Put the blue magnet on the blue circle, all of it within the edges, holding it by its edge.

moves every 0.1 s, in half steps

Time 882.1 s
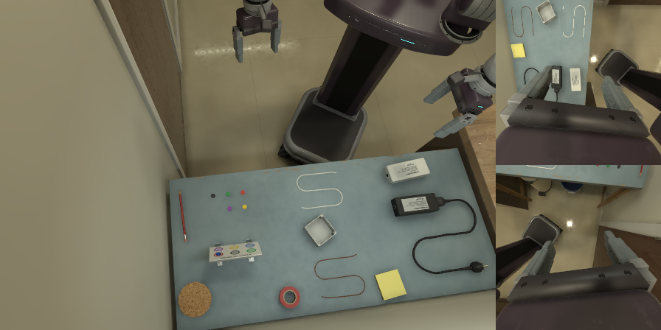C571 R515697398505596473408494462094e555602450 L626693349470594487499513599094e661598411

R501498502 L501498502
B504498503
B513492512
B525484524
B536477534
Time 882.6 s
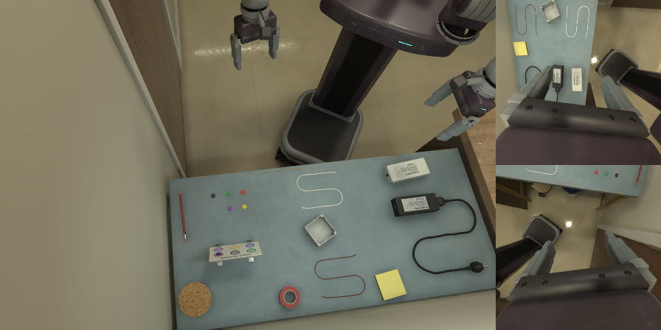C571 R513696389505596473410493458094e551602443 L626693345470594485494514599094e657598408

B545473541
B550470545
B551470547
B547472544
B541476538
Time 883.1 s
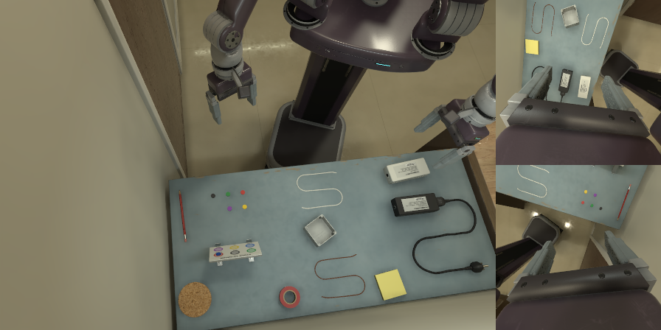C571 R500698351511596475418495444094e531602413 L619693326474595481478513597094e642598396

B532481529
B520488518
hold
hold
hold
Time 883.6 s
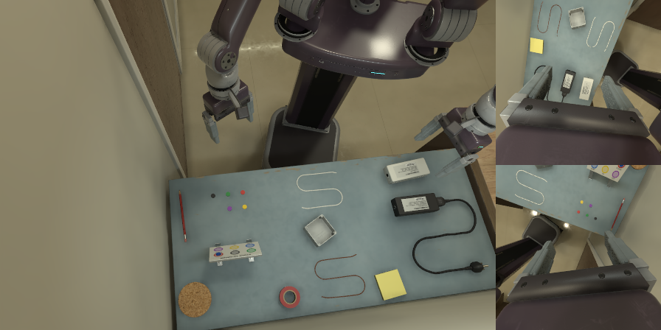C571 R499697341511596476420494440094e526601402 L619693322474594480473513595094e637597392

hold
L498502494
hold
hold
hold
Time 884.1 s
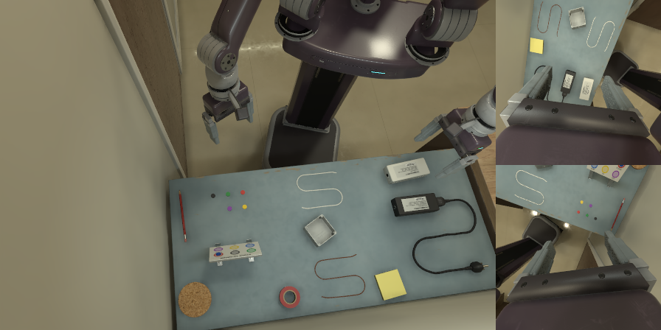C571 R499697341511596476420494440094e525602401 L619693322474595480474513596094e637598391

hold
R501512491495500493496
R496532474489502485488
R490554454484504476500
R487568441477504470492
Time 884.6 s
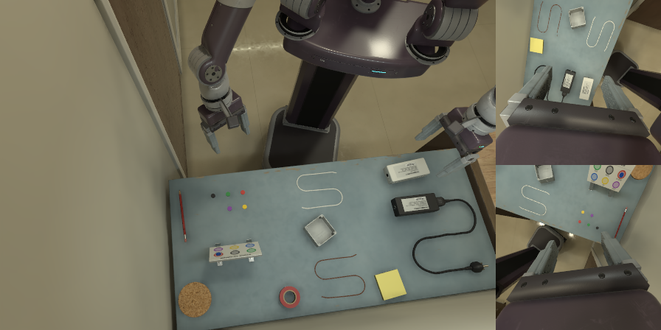C571 R498706334523592467419500441074e519607396 L620693322474594480473513595094e637598391

R483574433472508468500
R485572433469510472491
R487572432469514476500
R485570431469518478492
R484570429469520482500
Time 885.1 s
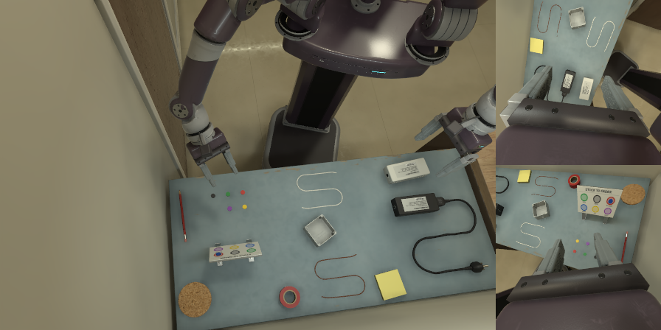C571 R494725315539572443414506450057e502628382 L619693322474594480473513595094e637598391

R485568426469524487492
R485568426470528491500
R486566424474530494492
R488564423475532497500
R488560423478534500494
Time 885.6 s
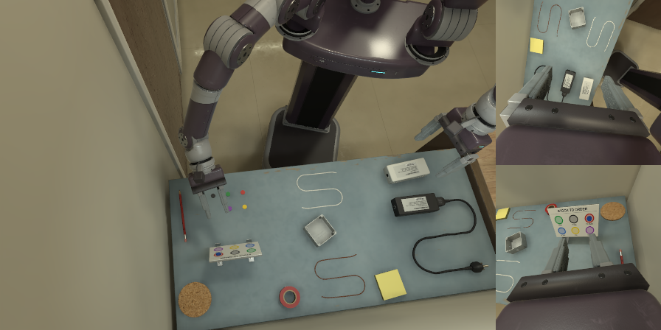C571 R490744294526553420404503471035e498653372 L619693322474594480473513595094e637598391

R493552429484532502500
R496542437486528503497
R500530452493520503500
R502518469496510502500
R502506484
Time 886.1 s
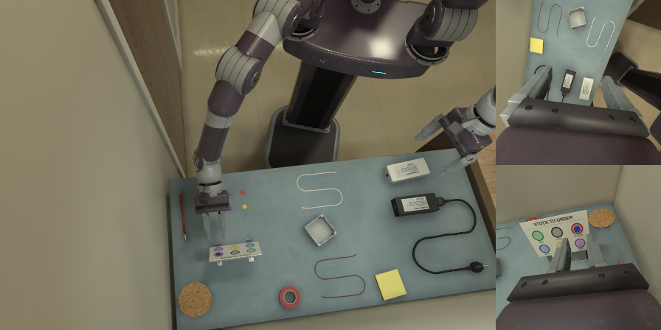C571 R489753280511547413401500487032e503669365 L619693322474594480474513595094e637598391

hold
hold
hold
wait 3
R503496503
hold
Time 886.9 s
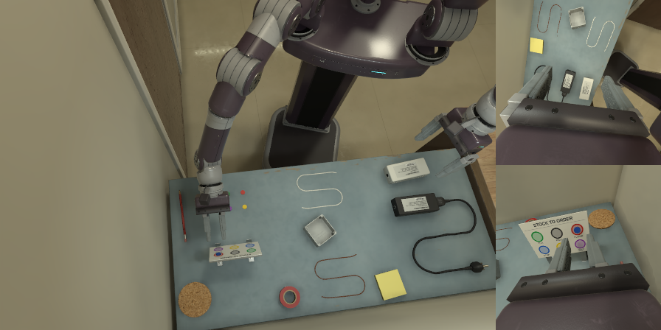C571 R489753280511547412401500488032e504670365 L619693322474594480473513595094e637598391

hold
hold
R504498490
R508500477
R508506471497500499500
R508508471
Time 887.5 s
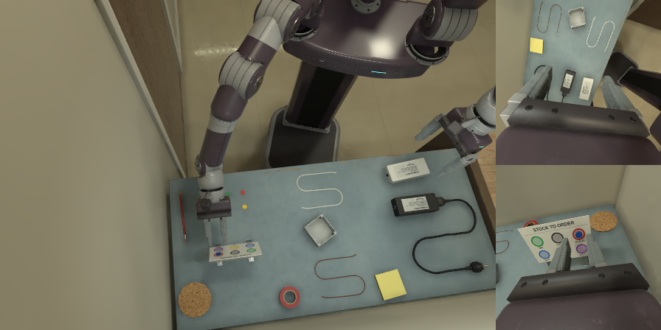C571 R490754275511546412401500488032e505673363 L619693322474594480473513595094e637598391

R507510475
R503508481
R502504488
R503502492
hold
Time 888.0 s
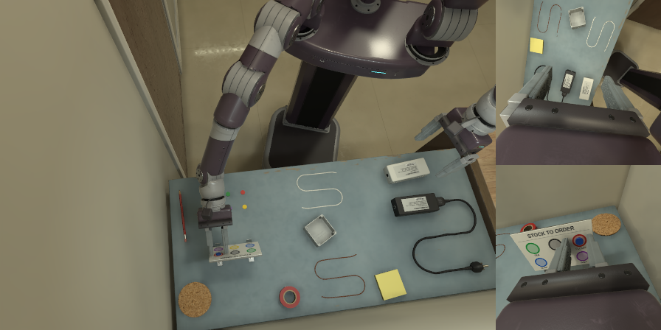C571 R491756270511546412401501488032e507678362 L619693322474594480473513595094e637598391

hold
R501498502
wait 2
R500498500
R500500500
R500500500
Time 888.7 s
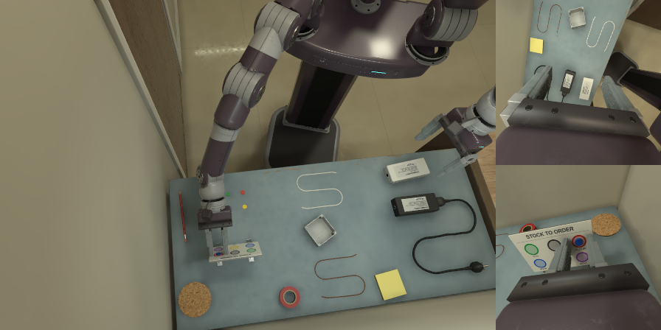C571 R491757270511546412401501488032e507679362 L619693322474594480473513595094e637598391

hold
hold
hold
R502498504500498500468
hold
hold
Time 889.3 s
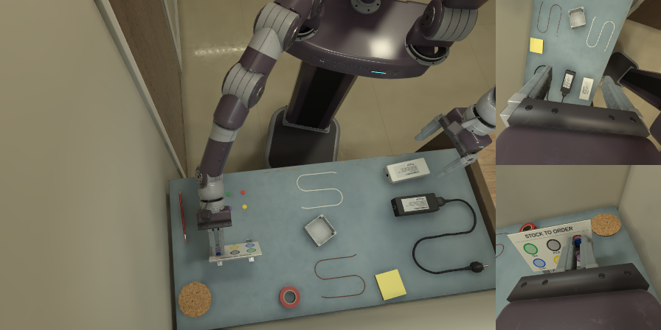C571 R490757270512546412401501487013e506679362 L619693322474594480474513595094e637598391

hold
R506498504
R514500507
R523504510
R536506513
R548512517
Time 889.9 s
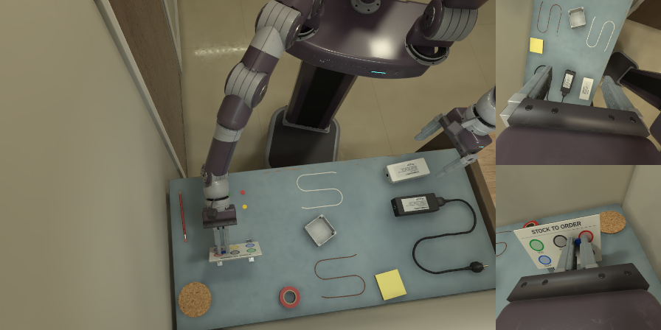C571 R495758271512546412401501487013e509678361 L619693322474594480473513595094e637598391

R558516520
R560518521500500500500
R553516519
R545512516
R538510513
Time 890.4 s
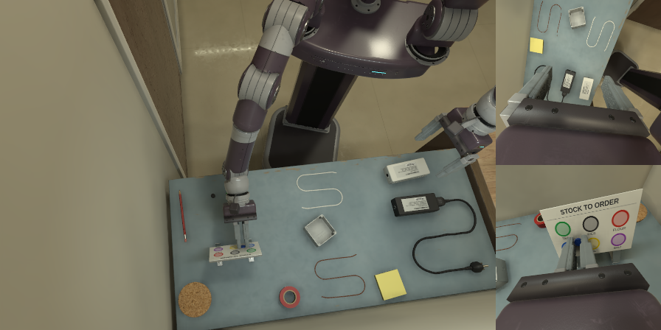C571 R509763276511546412401501487013e516677360 L620693322474594480473513595094e637598391

R525506509
R518504508
R512502504
hold
R505500502
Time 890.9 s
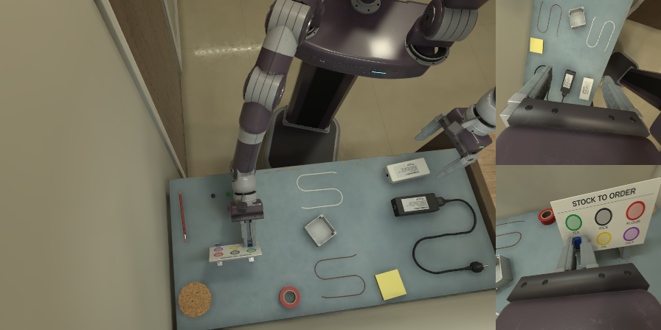C571 R513765277511546412401501488014e519677359 L619693322474594480474513595094e637598391

hold
hold
hold
R500500504
R500502506
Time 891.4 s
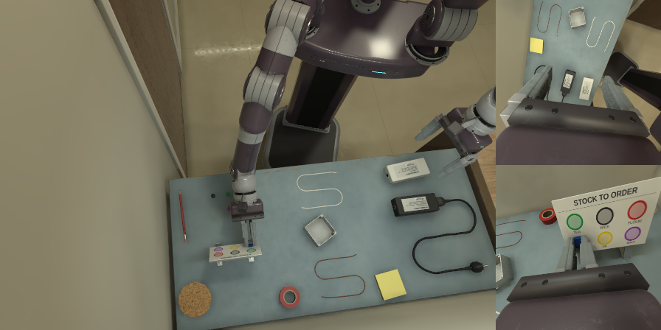C571 R514765277512546412401501487013e519678359 L619693322474594480473513595094e637598391

hold
R501500502
R500500500
hold
hold
R502498499
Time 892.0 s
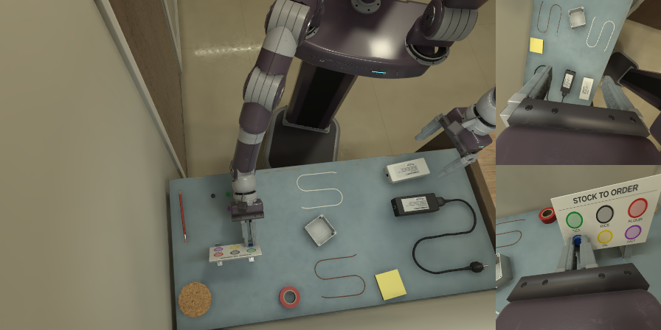C571 R514765277512546412401501487013e518678359 L619693322474594480473513595094e637598391

R502498499500500500519
hold
hold
hold
R500496504500500500509
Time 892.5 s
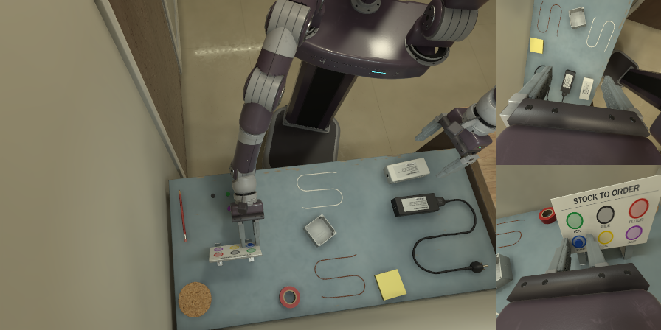C571 R514765277512546412401501487041e519678359 L619693322474594480473513595094e637598391

R499490513
R498484527500500500519
R495476545
R492468559500500500523
R491462568
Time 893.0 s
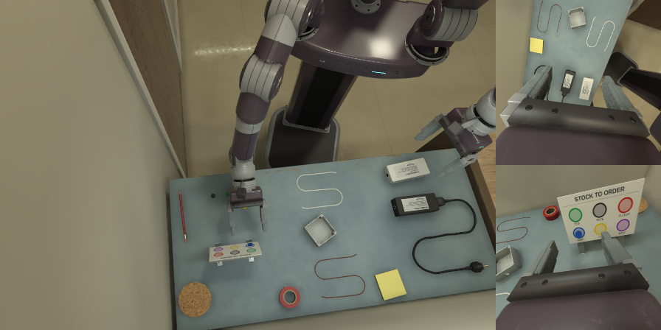C571 R513760288511546412401501487083e516670362 L619693322474594480474513596094e637598391

R490462571500500500511
R494468559
R496478543e492480529 Le499500498
R498488522
hold
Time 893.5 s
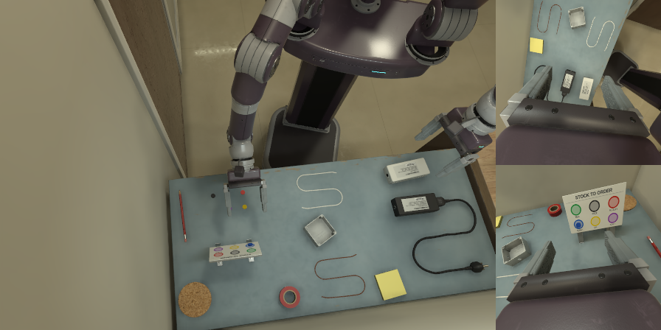C571 R511754299511546412401500488094e513661368 L619693322474594480473513595094e637598391

hold
hold
hold
hold
hold
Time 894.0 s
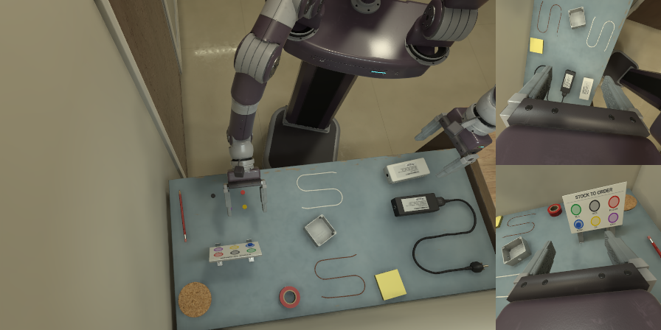C571 R511754299511546412401501487094e513661368 L619693322474594480474513595094e637598391

hold
hold
hold
hold
hold
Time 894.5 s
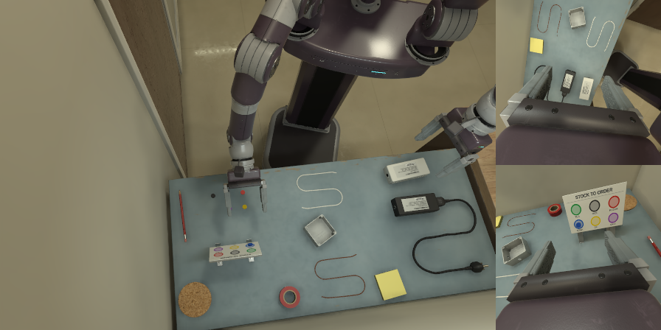C571 R511754299511546412401501487094e513661368 L619693322474594480473513595094e637598391

done
